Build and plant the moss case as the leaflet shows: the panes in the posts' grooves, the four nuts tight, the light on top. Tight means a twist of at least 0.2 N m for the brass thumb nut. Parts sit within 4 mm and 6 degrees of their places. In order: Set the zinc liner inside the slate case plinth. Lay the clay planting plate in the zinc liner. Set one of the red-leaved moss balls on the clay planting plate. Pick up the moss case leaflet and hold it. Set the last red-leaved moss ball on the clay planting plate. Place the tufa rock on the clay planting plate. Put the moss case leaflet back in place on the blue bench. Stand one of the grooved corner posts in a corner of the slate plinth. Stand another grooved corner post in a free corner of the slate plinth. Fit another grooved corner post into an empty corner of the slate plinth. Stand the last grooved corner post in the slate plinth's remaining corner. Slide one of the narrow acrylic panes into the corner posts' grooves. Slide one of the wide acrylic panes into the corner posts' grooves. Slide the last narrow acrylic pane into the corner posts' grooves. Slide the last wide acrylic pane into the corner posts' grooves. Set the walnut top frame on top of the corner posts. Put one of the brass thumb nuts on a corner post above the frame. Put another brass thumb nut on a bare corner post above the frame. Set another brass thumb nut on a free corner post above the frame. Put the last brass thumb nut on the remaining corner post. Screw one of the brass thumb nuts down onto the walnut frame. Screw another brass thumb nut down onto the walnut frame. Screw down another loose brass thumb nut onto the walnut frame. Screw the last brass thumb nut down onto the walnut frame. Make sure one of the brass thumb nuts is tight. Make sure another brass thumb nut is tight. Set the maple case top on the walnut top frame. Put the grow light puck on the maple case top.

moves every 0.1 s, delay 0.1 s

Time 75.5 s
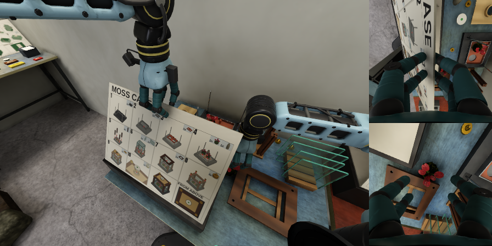C547 R547615313500600500511500599068t519458631i519542631m481542631r481458631e615555278 L484562319500600500552500586002t519505631i519487630m481488631r481506631e426502269 E492548

Li500516493m500520490
Lt500490495i500514494m500518491
hold
hold
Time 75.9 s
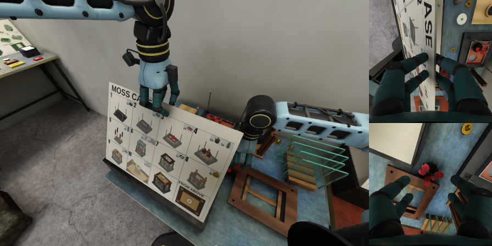C547 R547615313500600500511500599068t519458631i519542631m481542631r481458631e615555278 L484562319500600500552500586000t519505630i519489629m481490630r481506630e426502269 E492548

L497497494
L494494489
L490491484e491493488
L487488480
L484486474
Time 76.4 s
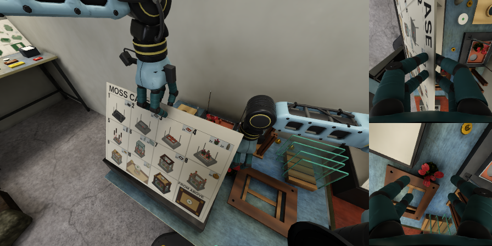C547 R547615313500600500511500599068t519458631i519542631m481542631r481458631e615555278 L483560317500600500552500586000t519505630i519489630m481490630r481506630e424501267 E492548

L481484469
L479482466
L479481465
L482475469
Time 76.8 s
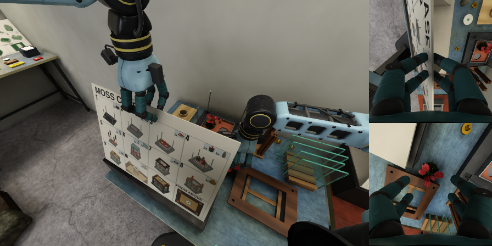C547 R547615313500600500511500599068t519458631i519542631m481542631r481458631e615555278 L478556308500600500552500586000t519504629i519489630m481490630r481505630e418498260 E492548

L485469475e482501486
L489465481
L492466487
L495476491
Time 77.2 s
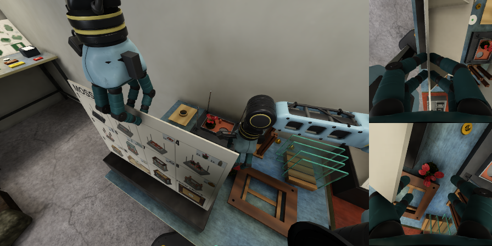C547 R547615313500600500511500599068t519458631i519542631m481542631r481458631e615555278 L473547300500600501552499586000t519503629i519489630m481490630r481504629e411497254 E492548

hold
Lt500493497i500515493m500519491r500486493
hold
hold
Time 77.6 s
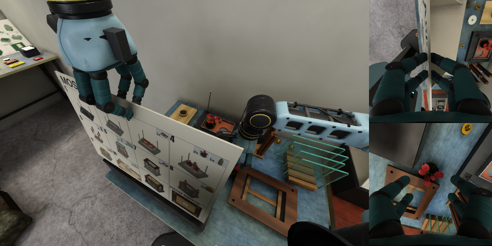C547 R547615313500600500511500599068t519458631i519542631m481542631r481458631e615555278 L472541298500600500552500586000t519503629i519489630m481490630r481504629e411497253 E492548

E502500
E519497
E548493
E579488
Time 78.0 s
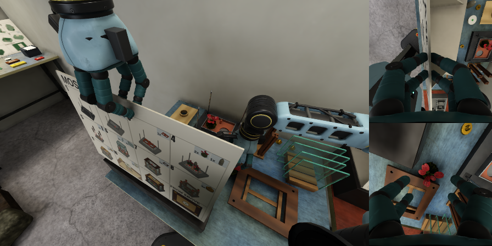C547 R548615312500600500512500599068t519458631i519542631m481542631r481458631e616555276 L473541298500600500553500585000t519503629i519489630m481490631r481504630e411497254 E492547

E599485
E598485
L499498499 E577489
hold
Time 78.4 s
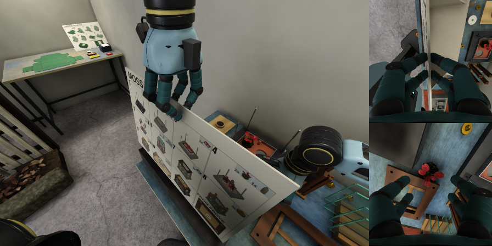C544 R574616289500600500546500589068t519458631i519542631m481542631r481458631e625556232 L499542303500600500580500561000t519503629i519489630m481490631r481504630e425498283 E513544

hold
L499499499
hold
hold
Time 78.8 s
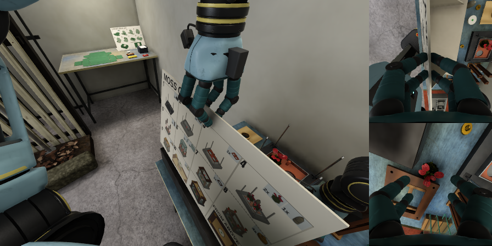C543 R582616276500600500560500580068t519458631i519542631m481542631r481458631e624556212 L510543302500600500588500548000t519503629i519489630m481490631r481504630e435499293 E522543

hold
hold
L489498507500498500500
L479497515500495500500
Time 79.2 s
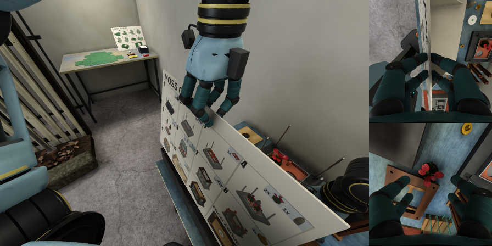C543 R583616276500600500560500580068t519458631i519542631m481542631r481458631e624556212 L510543301500600500588500547000t519503629i519489630m481490631r481504630e435499294 E522543

L467496524500492500500
L460496529500490500500
L456496531500488500500e469512501
L456496532500488500500e470512500
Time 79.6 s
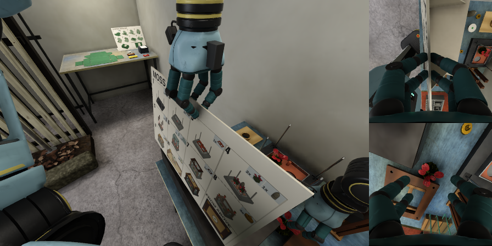C543 R583617276500600500560500580068t519458631i519542631m481542631r481458631e624556211 L502542308500600500584500554000t519503629i519489630m481490631r481504630e428501295 E522543

L456496533501488500500e472512499
L456495533501488500500e474513500
L456495533501488501500e476516502
L456495533500488501500e478520506
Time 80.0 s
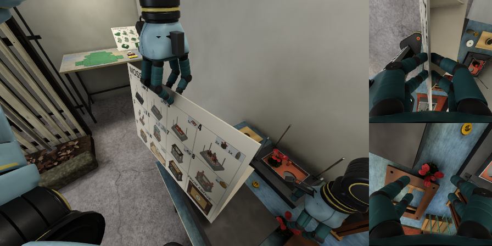C543 R583617276500600500560500580068t519458631i519542631m481542631r481458631e624556211 L489541319501600500576500564000t519503629i519489630m481490631r481504630e418506295 E522543

L456496533500488501500
L456496533500488500500
L456495533501488501500
L456495533501488501500
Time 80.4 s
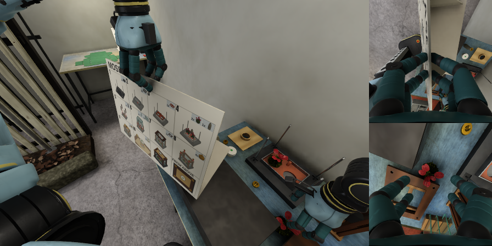C543 R583617276500600500560500580068t519458631i519542631m481542631r481458631e624556211 L475540330501600499567500574000t519503629i519489630m481490631r481504630e411512296 E522543

L456495532501488501500
L456495532500488501500
L456496533500488501500e495506500
L456495533501488501500e497504501
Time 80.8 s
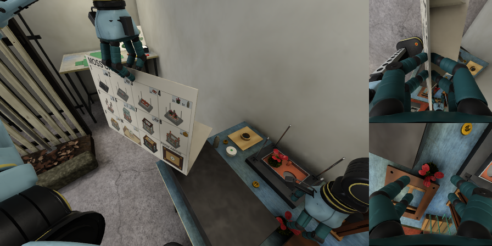C543 R583617276500600500560500580068t519458631i519542631m481542631r481458631e624556211 L460539341501600499557500582000t519503629i519489630m481490631r481504630e407516297 E522543

L456495533501488501500e499502501
L458495532501489500500e502502503
L462496528501490500500t500493497i500515493m500519490r500486492e504500504
L469496523501491501500e506499503
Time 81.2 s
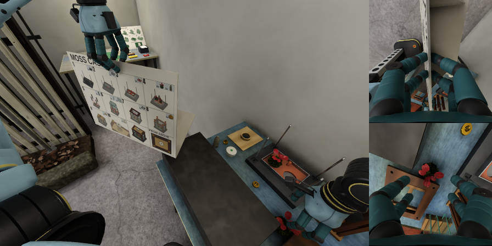C543 R583617276500600500560500580068t519458631i519542631m481542631r481458631e624556211 L446538352501600499545500589000t519503629i519489630m481490631r481504630e406518297 E522543

L479496514e505498502
Le504498502
hold
L500498499
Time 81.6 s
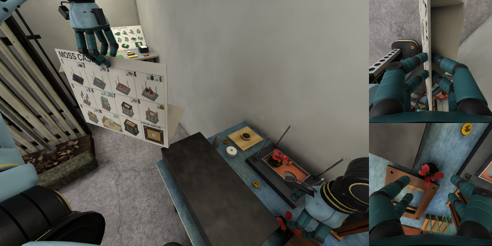C543 R583616276500600500560500580068t519458631i519542631m481542631r481458631e624556211 L438537358500600499538500592000t519504630i519489630m481490631r481504630e407517298 E522543

R500500499
hold
hold
hold
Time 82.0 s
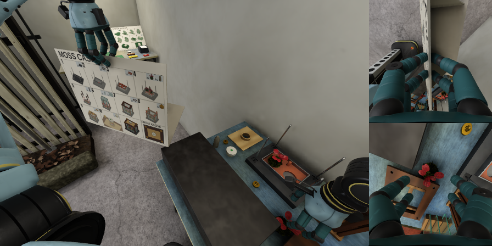C543 R583616276500600500560500580068t519458631i519542631m481542631r481458631e624556211 L438537359500600500538500592000t519504630i519489630m481490631r481504630e407517298 E522543

L502498498
hold
hold
hold
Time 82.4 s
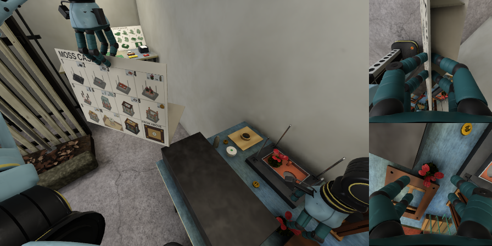C543 R583616276500600500560500580068t519458631i519542631m481542631r481458631e624556211 L438537359500600500538500592000t519504630i519489630m481490631r481504630e408517298 E522543

hold
L500499498 E499500
E486503
E460508
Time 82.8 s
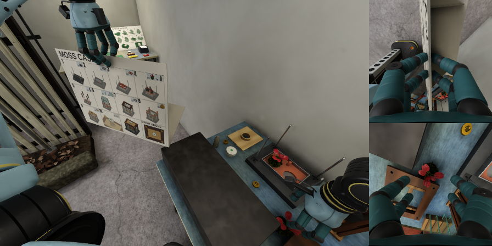C543 R583616276500600500560500580068t519458631i519542631m481542631r481458631e624556211 L439537359500600500538500592000t519504630i519489630m481490631r481504630e408517298 E522543

E426516
E393523
E369529
E356531
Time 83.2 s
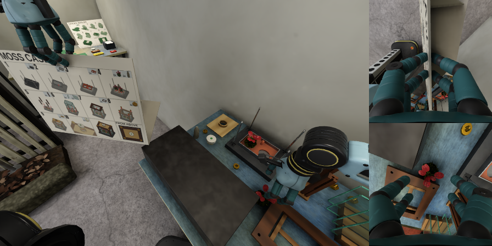C546 R568615296500600500538500592068t519458631i519542631m481542631r481458631e624555244 L408536340500600500514500599000t519504630i519489630m481490631r481504630e393516274 E508546

E356531
E370528
E395523
Lt500494497m500520489 E430516
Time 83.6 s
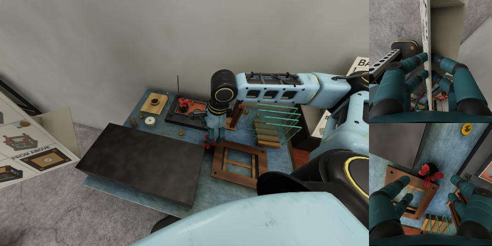C553 R519613325500600500479500598068t519458631i519542631m481542631r481458631e594553314 L362533271500600500456500590000t519504630i519489630m481490631r481504630e387514208 E473554

hold
hold
hold
hold
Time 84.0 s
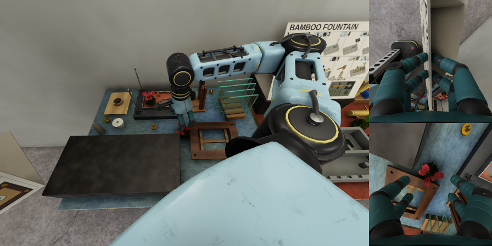C557 R496612328500600500457500590068t519458631i519542631m481542631r481458631e572552335 L356532238500600500436500577000t519504630i519489630m481490630r481505630e395513183 E460557

hold
hold
R503500500t500502500i500499500m500499500r500501500
R512504503500504500500t500506500i500495500m500495500r500505500
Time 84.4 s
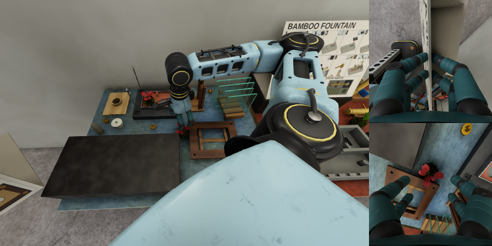C557 R495612328500600500456500590068t519458631i519542631m481542631r481458631e572552335 L356532238500600500435500576000t519504630i519489630m481491630r481505630e396512182 E459557

R525508507500509500500
R543510513500516500500t500505500i500495500m500495500r500505500
R558511517500522500500t500501500i500499500m500499500r500501500
R567515520500526500500t500504500i500494500m500494500r500506500
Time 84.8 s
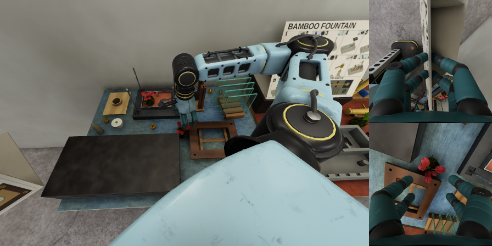C557 R502614330500600500464500593058t519464631i519538631m481537631r481463631e579552331 L356533238500600500435500576000t519504630i519489630m481491630r481505630e396512182 E459557

R568521521500526500500t500502500i500497500m500497500r500503500
R555532516500521499500t500504500i500495500m500495500r500505500
R537540511500514499500t500500501i500499500m500499500r500501500
R519540505t500499500m500501500r500499500
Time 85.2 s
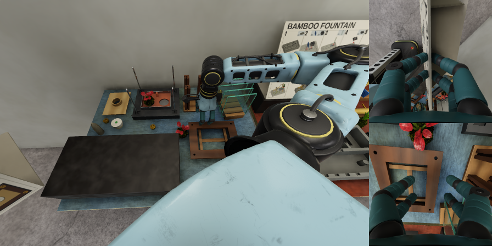C557 R522620337499600500491500600051t519467631i519534631m481534631r481466631e594550317 L356532238500600500435500576000t519504630i519489630m481491630r481505630e395513182 E459557

R509534502t500499500i500501500m500501500r500499500
R503528500
R502524499
R501523499
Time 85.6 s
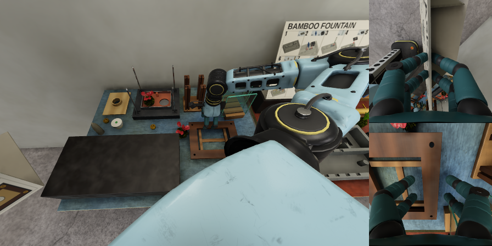C557 R527632338500600499497501600051t519466631i519534631m481534631r481466631e595550316 L356533238500600500435500576000t519504630i519489630m481491630r481505630e396512182 E459557

R501521499
R500515499
hold
hold
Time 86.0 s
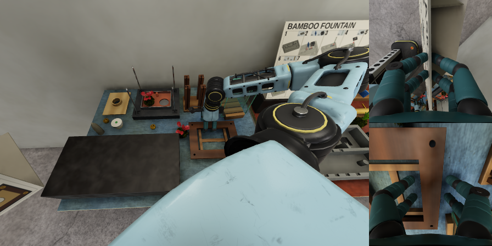C557 R527640338500600500497500600052t519466631i519534631m481534631r481466631e593552318 L356532238500600500435500576000t519504630i519489630m481491630r481505630e396512182 E459557

Li500515492r500487493
hold
hold
Rt500512500i500488500m500488500r500512500
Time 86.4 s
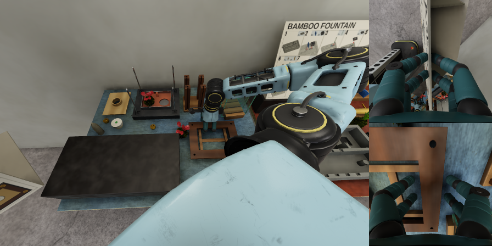C557 R527640338500600500497500600052t519466631i519534631m481534631r481466631e593552319 L356532238500600500435500576000t519504630i519490630m481491630r481505630e396512182 E459557

hold
Rt500508500i500492500m500492500r500508500
Rt500502499i500495499m500494499r500505499
Rt500507497i500488496m500488496r500511496
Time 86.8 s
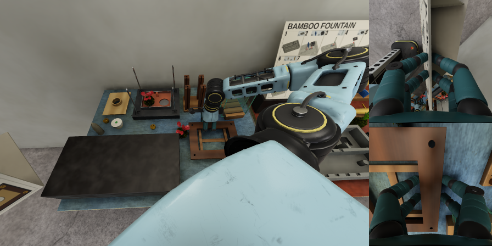C557 R527640338500600500497500600034t519475631i519526632m481525632r481475631e593552319 L356532238500600500435500576000t519504630i519490630m481491630r481505630e396512182 E459557

Rt500512496i500481493m500481493r500519494
Rr500518494
hold
hold
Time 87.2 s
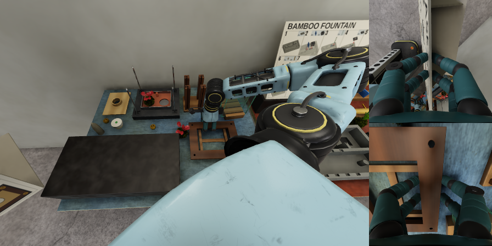C557 R527640338500600500497500600032t519476630i519524631m481524631r481476631e593552319 L356532238500600500435500576000t519504630i519490630m481491630r481505630e396512182 E459557

R505499499
R510499500500501500500
R516499500
R519499500
